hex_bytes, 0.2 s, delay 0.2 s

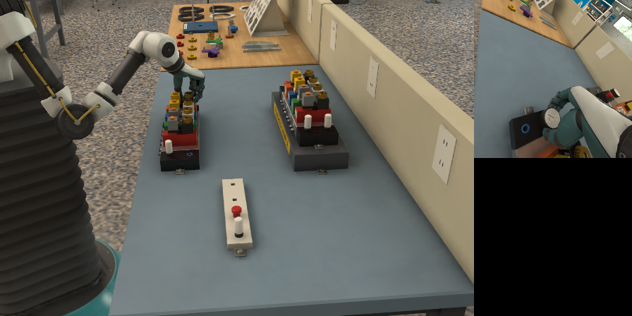R -166 576 1441, 0 100 0, 65 0 76, 35, tips 14 20 124, 25 71 125, 6 70 125, -10 43 56, -22 41 51. Base. Camera 638, -1 48 88, 100 3 0

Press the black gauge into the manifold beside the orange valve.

8057FD7FC800800800C7D7F57A78277FA82C80E80182A80F800800800800800800800800800
